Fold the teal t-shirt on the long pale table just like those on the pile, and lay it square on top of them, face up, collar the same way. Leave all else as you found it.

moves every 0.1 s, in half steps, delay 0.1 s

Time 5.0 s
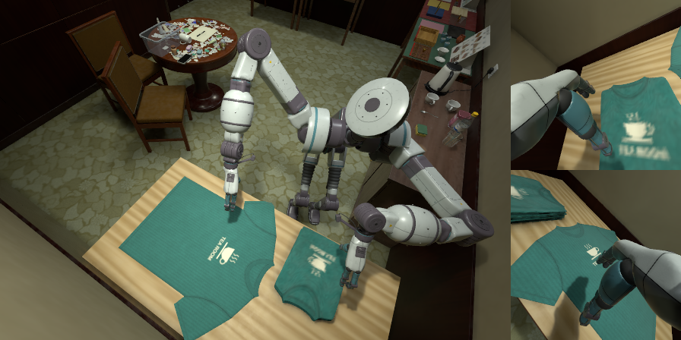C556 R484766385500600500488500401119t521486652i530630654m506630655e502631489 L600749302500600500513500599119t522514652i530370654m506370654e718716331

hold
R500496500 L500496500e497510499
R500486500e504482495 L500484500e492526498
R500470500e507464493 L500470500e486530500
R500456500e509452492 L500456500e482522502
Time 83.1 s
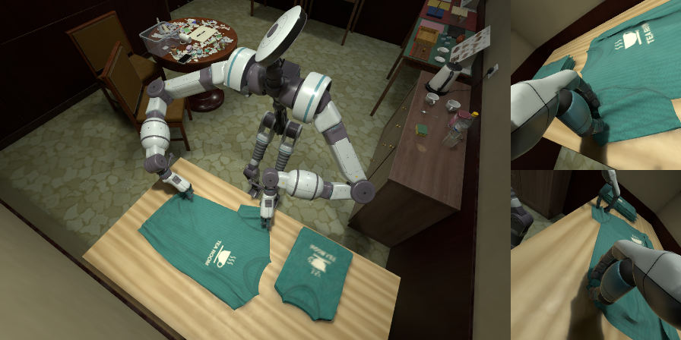C556 R415799405501600500587499451023t521535653i530578654m506579655e373723522 L524799372500600500496500600034t522469653i530415654m505414655e638749389

Rt501509498i500496499m500499499 Lt501486497i500508498m501505498
Rt501508498i500496499m500499499 Lt501479495i500513497m500507498
Rt501508498i500495499m500498499 L501506497t502478493i500514496m500507498
R499506503t501511497i500493498m500497499 Lt502479493i500514496m500508498
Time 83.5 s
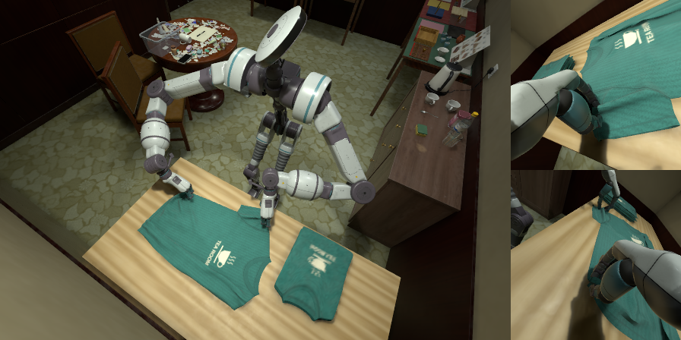C556 R415800405501600500587499451012t522543652i530574653m506577653e373723522 L524800372500600500496500600011t523454650i530425652m506421653e638749389

Rt501511497i500493498m500496499 L500504500t501487496i500509497
R498508501t500508498 L500506500t500493498i500505499m500502500
Rt500505499i500496499 Lt500498500i500503500m500500501
R498508501t500502499i500497499m500499500 Lt500501501i500502501m500499502
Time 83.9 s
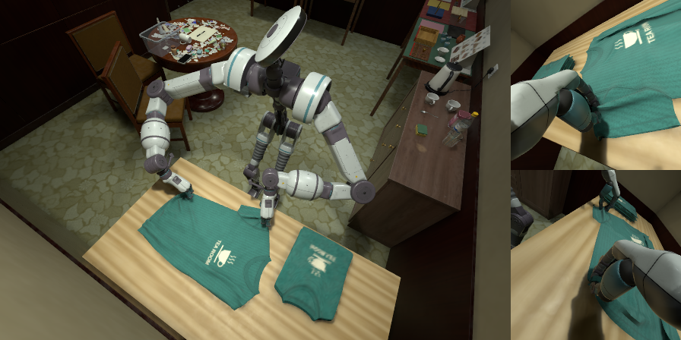C556 R415800405501600500587500451005t522548651i530572653m506575653e373723522 L524800372500600500496500600002t523450649i530427652m506426652e638749389

Rt500501500i500499500m500500501 Lt499503502i500500501m500499502
Rt500498501i500500501 Lt499504502i500499501
Rt500501500i500499500 L498510501
Rt500505499i500497499m500498500 Lt499505501i500497501m500499500
R498510501t501509497i500494498m500497499 L500508500t499507502i500497502m500499501
Rt501512496i500492498m500496499 Lt499508502i500496502
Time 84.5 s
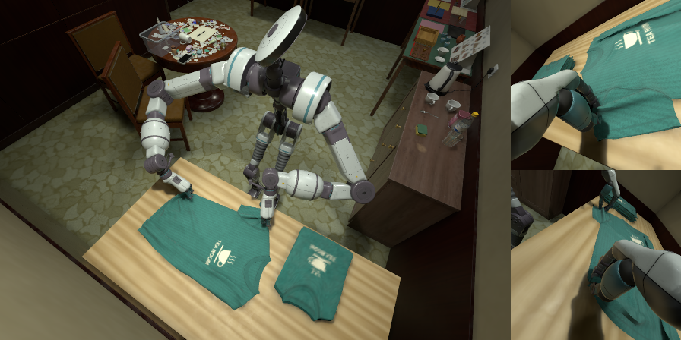C556 R415800405501600500587499451005t522547652i530571653m506575653e373723522 L524799371500600500496500600007t522453651i530428653m506425654e638749389

Rt502516494i500489496m500494498 L500508500t499504502i500497502m500501501
Rt502521491i499486494m500493497 Lt500502501i500498501m500501500
R497508502t502521492i499486495 L500508500t501492498i500505499m500504499
Rm500494498 Lt502483494i500511496m500507497
Rt504527488i500482493m501492497 Lt502477491i500515494m500508496
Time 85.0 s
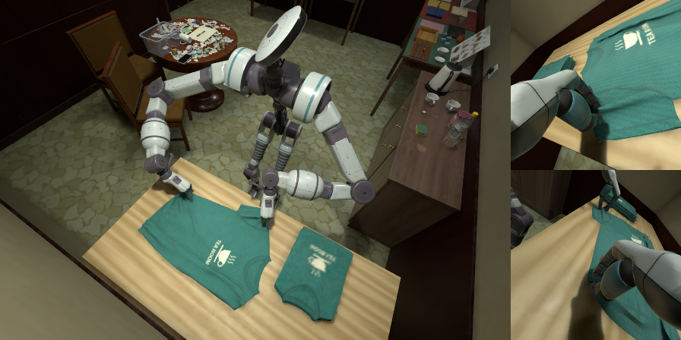C556 R415800405501600500587499451002t522549651i529571653m506572653e373724522 L524799372500600500496500600005t522453652i530429654m506427654e638749389

Rt504528488i500480492m501491497 L500506500t502479492m500506497
Rt504531486i500478491m501490496 Lt503473488i499518492m501506497
Rt504532485i499478490m500490496 Lt504469485i499521491m501507497
Rt504533484i499477490m500489495 L500508500t504468485
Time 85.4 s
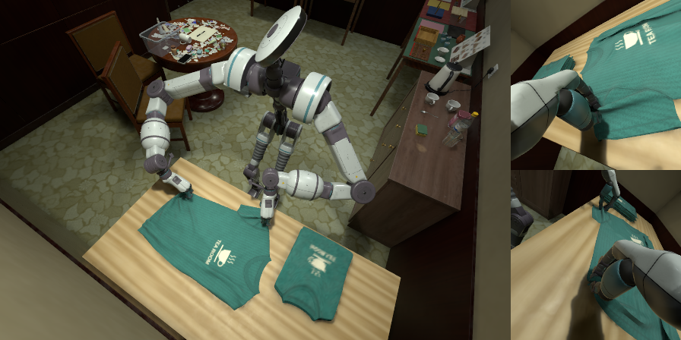C556 R415800405501600500587499451002t523549652i531570654m506571653e373723522 L524799371500600500496500600000t522451651i529430653m506432651e638749389

L500508500i500522491m500506498
Lt504468485i500523490m500506498
Ri492480491 Lt504467485m500506498
Ri490483492 Li497523490m500506498
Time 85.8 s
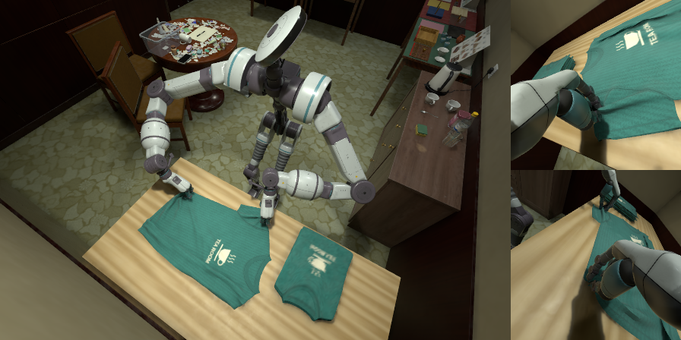C556 R415800405501600500587500451000t522552651i539566652m506569652e373724522 L524799372500600500496500600000t522448651i536432653m506436651e638749389

Ri492482492m501490496 Lt505470485i491519492
Ri497479491 Lt505471486m501506498
Ri497479490 Li491518492m501507497
R500508500t506531485i493481491 Li498523489
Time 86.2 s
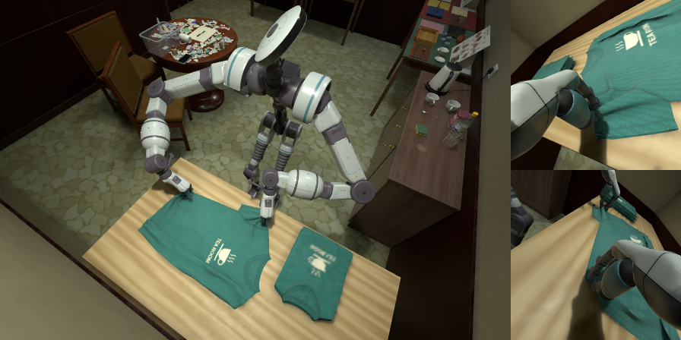C556 R415800405501600500587500451000t520552650i538564653m506571653e373723522 L523799372500600500496500600000t514445649i529432654m506434652e638749389

Ri490485493 Lt511471486i499524489
Ri492483492 Lm501509496
Ri497480490
Rm501486494
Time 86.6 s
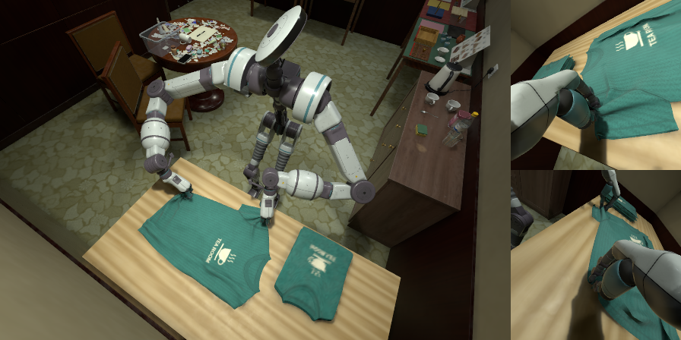C556 R415800405500600500587500451000t516553650i532566653m506572654e373723522 L524799372500600500496500600000t516445650i531433654m506434653e638749389

Ri498479490 Lt510470486
Lm500510495
Rt514531486
Lt510470485
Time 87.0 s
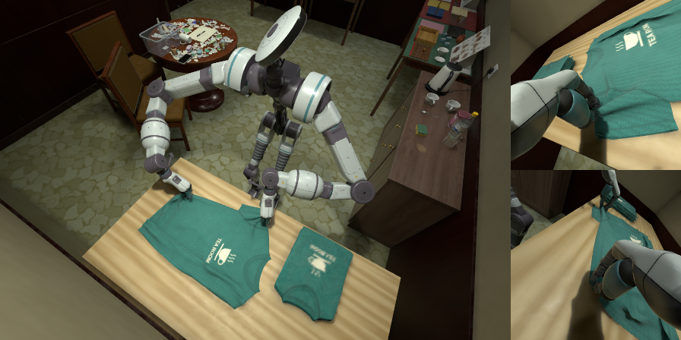C556 R415799405500600500587500451000t512552650i528566653m505573654e373723522 L524799372500600500496500600000t515445650i531433654m506434653e638749389

Li498524489
L502508496t510474488i498521491m501507496
L502504496t508496498i499503497m500493500
L502502496t507524503i500480500m500476502
L501500497t505535503i500471500m500471502
L501496497t505538503i499470501m501477501
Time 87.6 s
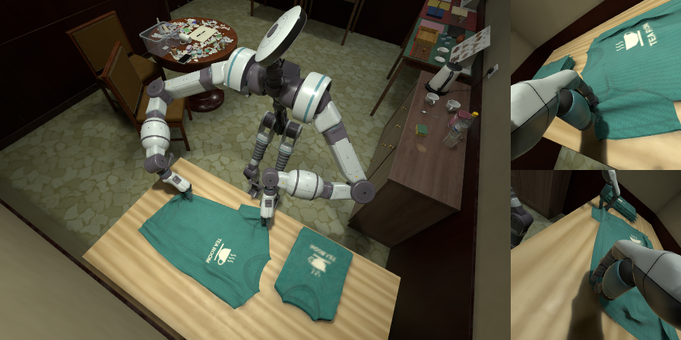C556 R415799405500600500587500451000t512552650i528566653m505573654e373723522 L524799372500600500496500600013t520455652i530424653m505420654e638749389

Lt503529500i499477500m501488500
L499496498t502513500
L497496499t500501500i500501500
L497496499497500499500t499496500i501506501
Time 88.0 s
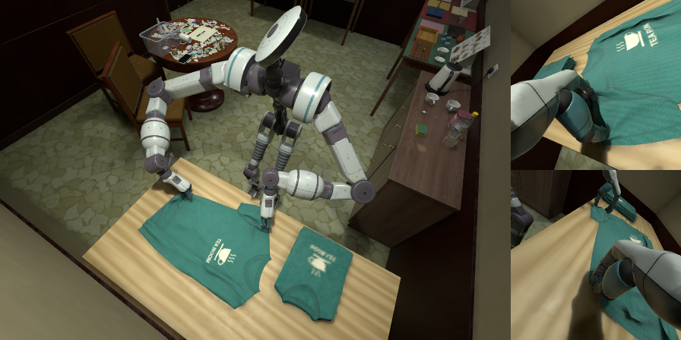C556 R415799405500600500587500451000t512552650i528566653m505573654e373723522 L524798371500600500496500600068t523488653i529396654m506403655e638749389

L496496501t499491500i501503501m500502500
Lt500486499i500504500m500504499
L496498501t501481498i500507499m500506499
L496498501497500499500t501487498m500505499
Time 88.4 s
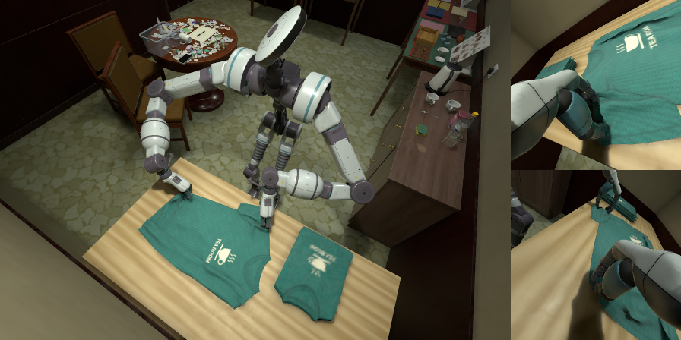C556 R415799405500600500587500451000t512552650i528566653m505573654e373723522 L523797372500600499496501600052t522476653i530402655m506405654e637750388

L494498499t499507501i500501500m500497501
L494498499t499514502i500496501m500495501
L494500499
L493500500498500501500i500498500m500498500
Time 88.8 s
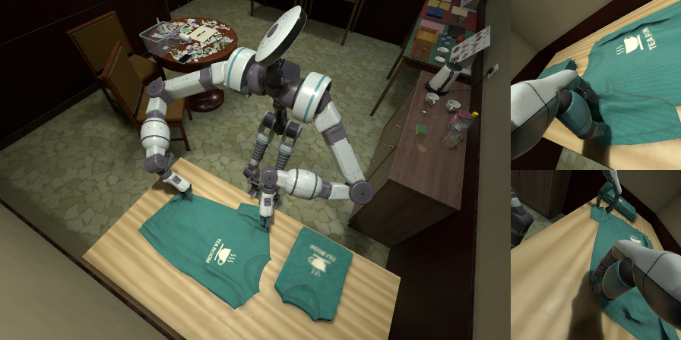C556 R415799405500600500587500451000t512552650i528566653m505573654e373723522 L523797372500600498496502600054t521478653i530404655m506404655e636750388

L491502501
L488502501
L486502500
L484500498
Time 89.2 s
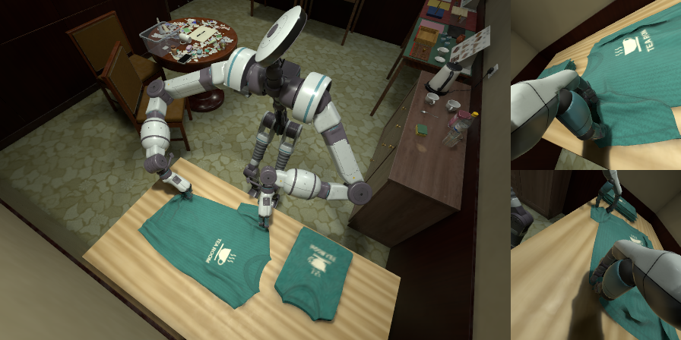C556 R415799405500600500587500451000t512552650i528566653m505573654e373723522 L521797372500600497496503600058t521481654i530403655m506403655e635751388

L483502500
L486502500
L490504500
L494504499
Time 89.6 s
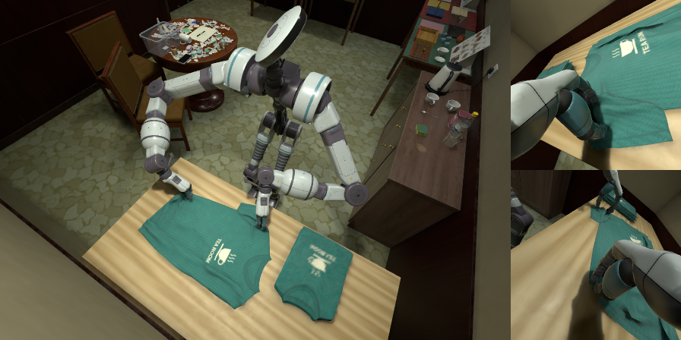C556 R415799405500600500587500451000t512552650i528566653m505573654e373723522 L518797372500600497496503600058t521481654i530403655m506403655e632753388

L497506499
L497508499
L499512498
L499512498
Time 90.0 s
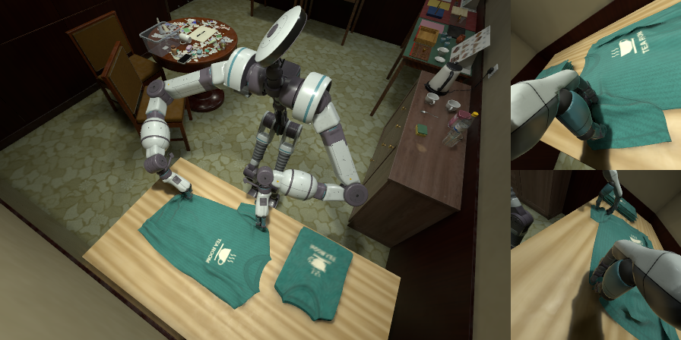C556 R415799405500600500587500451000t512552650i528566653m505573654e373723522 L517798372500600497496503600058t521481654i530403655m506403655e631754388

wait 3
Lm500499500
L500506500t500500499
hold
L499506498499500498500
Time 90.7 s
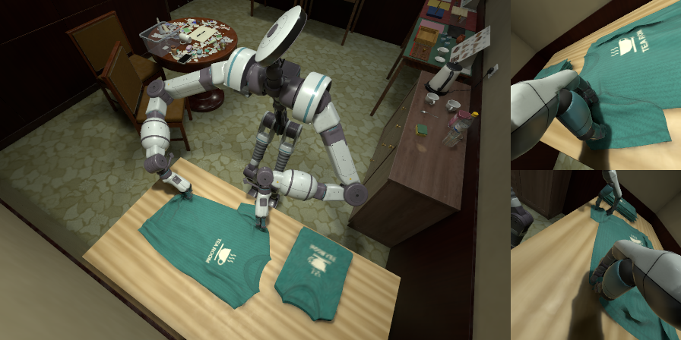C556 R415799405500600500587500451000t512552650i528566653m505573654e373723522 L517799372500600497496503600058t521481653i530403655m506403654e631754388

L499506498
Lt500499500i500501500m500501500
Lt500497501i500502500
Lt501489499i500507499m500504499
Lt501481498i500512499m500506499
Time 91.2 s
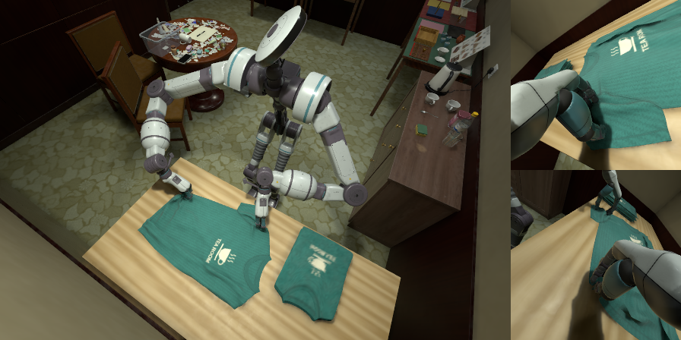C556 R415799405500600500587500451000t512552650i528566653m505573654e373723522 L517799372500600497496503600058t521481653i530404655m506403654e631755388

L499508498t502477496i500514498m500508498
Lt501481497i500512498m500508499
L499504498t501492499i500507499m500507500
Lt500501501i500501500
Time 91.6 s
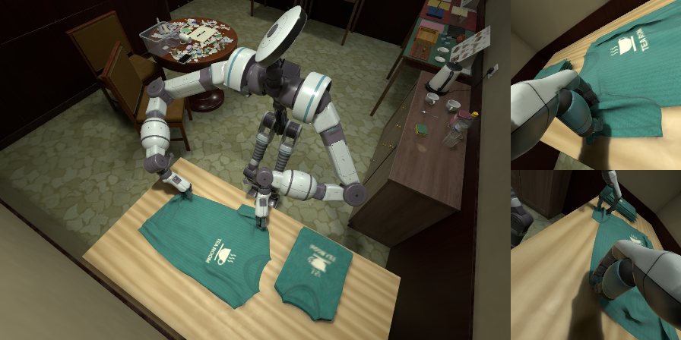C556 R415799405500600500587500451000t512552650i528566653m505573654e373723522 L517800372501600497496503600025t522460650i530418653m506411653e631755388

L499504498t500504502i500499501
L499506498t499505502i500498501
Lt500505502m500501501
Lt500506502i500499501
L500508500i500499501
Lt500507502i500497501m500499500
L500508500t500511502i500494501m500496501
Lt499514502i500492501m500494501
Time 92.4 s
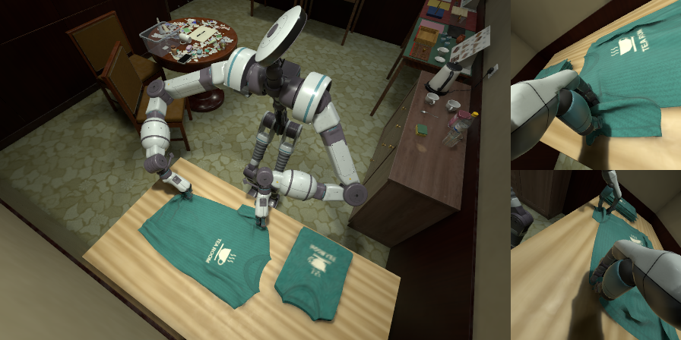C556 R415799405500600500587500451000t512552650i528566653m505573654e373723522 L517799372500600497496503600023t522461651i530418654m506416654e631755388

L500506500t499514501i500493500m500494500
Lt500514502i500494500m500495500
Lt500512502
Lt500511501i500499500m500498500
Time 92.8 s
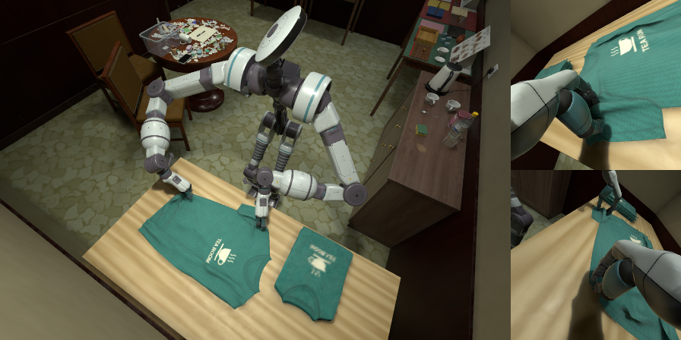C556 R415799405500600500587500451000t512552650i528566653m505573654e373723522 L517799372500600497496503600038t521469652i530411655m506410654e631755388

Lt500505501i500502500m500501500
Lt501499500i500501500m500501500
Lt501490499i500505499m500503499
L500506500t502482497i500510498m500505499
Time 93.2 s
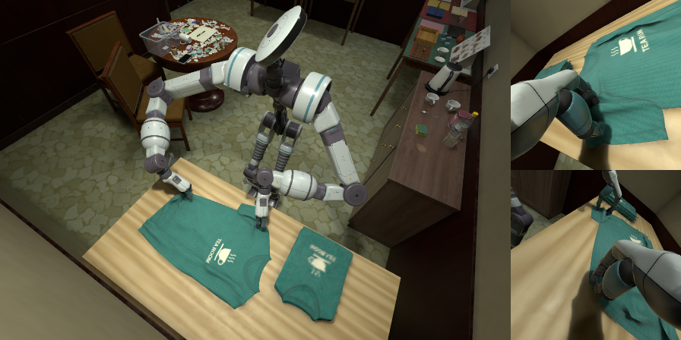C556 R415799405500600500587500451000t512552650i528566653m505573654e373723522 L517799372500600497496503600044t521474653i530410655m506409654e631755388

L499506498t503475494i500515497m500507498
Lt503474492i500516496m500509498
L499504498t501484496i500510498m500507499
L499504498t500497500i500503500m500504500
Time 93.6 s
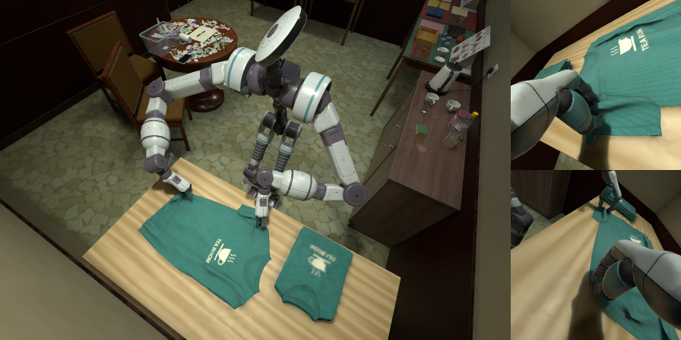C556 R415799405500600500587500451000t512552650i528566653m505573654e373723523 L517800372501600497496503600011t523451648i530424652m506416652e631755388

L499504498t499505503i500498501m500501501
L499506498t499507503i500498501
Lt499507503i500497502m500500501
L500508500t499507503i500496502
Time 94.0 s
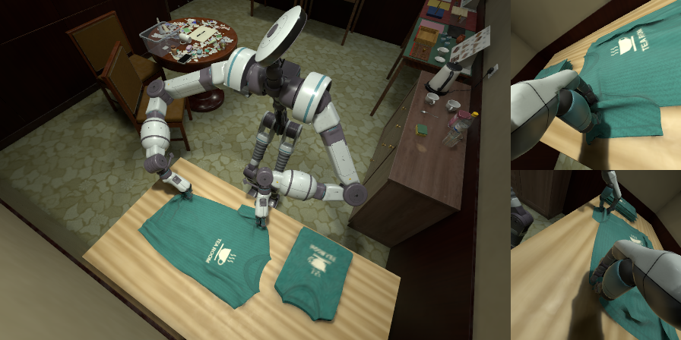C556 R415799405500600500587500451000t512552650i528566653m505573654e373723522 L517800372500600496496504600009t523451650i530425652m506420653e631755388

hold
Lt499507502i500496501m500499501
L500508500t499511502i500494501m500498501
Lt499514502i500493501m500497501
Lt499514502i500494501m500496501
Lt500513502i500495501
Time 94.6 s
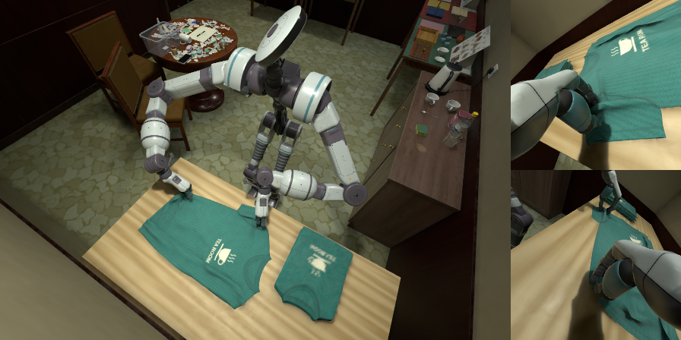C556 R415799405500600500587500451000t512552650i528566653m505573654e373723522 L517799372500600496496504600018t522458651i530420654m506419654e631755388

L500508500t500508502i500499501m500500501
Lt500502501
L500508500t501496500i500504499m500502499
Lt501490498i500507498m500504498
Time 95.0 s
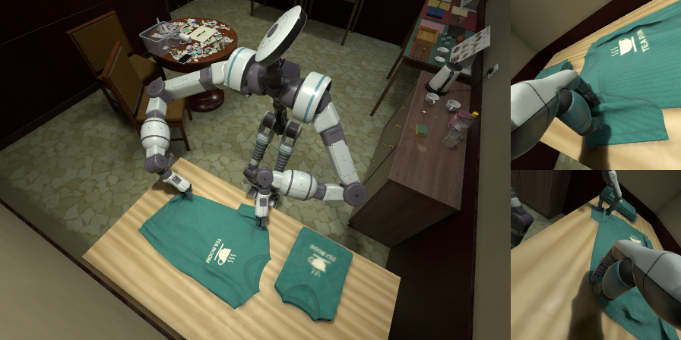C556 R415799405500600500587500451000t512552650i528566653m505573654e373723522 L517799372500600497496503600026t521463652i530417655m506417655e631755388

Lt501489498i500508498
L499506498t502485496i500510498m500505499
Lt502483495i500511497m500506499
L499506498t502481493i499512496m501508498
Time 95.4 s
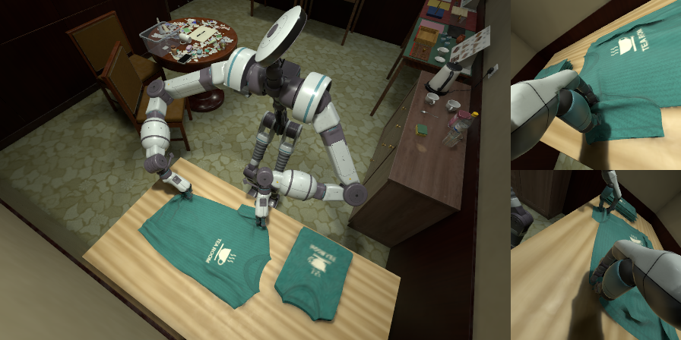C556 R415799405500600500587500451000t512552650i528566653m505573654e373723522 L517800372500600497496503600006t523450650i530427653m506422653e631755388

Lt501487495
L500506500t501491497i499508498m500504500
Lt501495499i500505499m500501501
Lt500499500i500503500m500500501
L499508498t500500501i500502500
Lt500501501
Lt500499500
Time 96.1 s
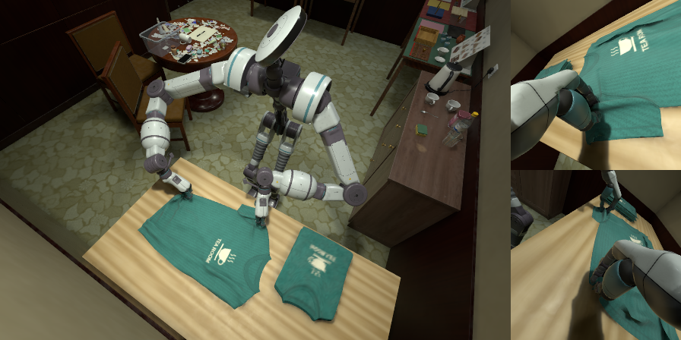C556 R415799405500600500587500451000t512552650i528566653m505573654e373723522 L517800372500600496496504600001t522449650i529428653m506427653e631755389

Lt501492498i500507498m500502500
L500508500t502487496i500510497m500504499
Lt503477490i500517493m500508497
Lt504474488i500520492m500509497
Lt504472486i500522491m500509497
Lt504472486
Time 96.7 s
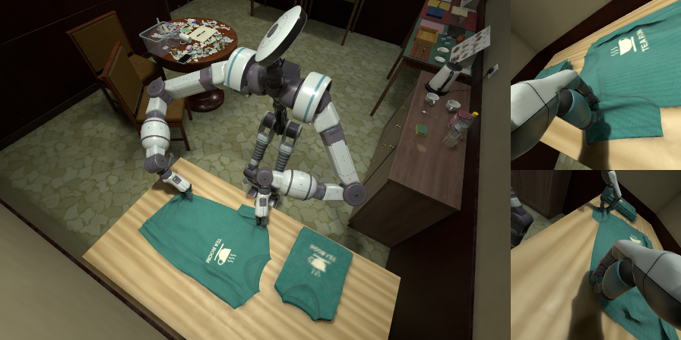C556 R415799405500600500587500451000t512552650i528566653m505573654e373723522 L517800372500600496496504600000t522447650i530428653m506431652e631755389

L499506498t503471486i498522491m501507497
Lt503471486i497522491m501507497
Li497523490
Lt504470486m500508497
Lt504470485m500508496
Li499524490
